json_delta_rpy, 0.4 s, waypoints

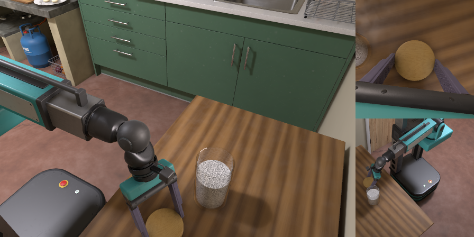R 54 -687 795, -14 -33 -93, -92 39 0, 97. Camera -217 -876 1451, 66 36 -66, 48 -88 0

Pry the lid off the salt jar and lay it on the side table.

{"arm": {"position": {"x": -0.1, "y": 0.0, "z": -0.2}, "grip": 0.98}}
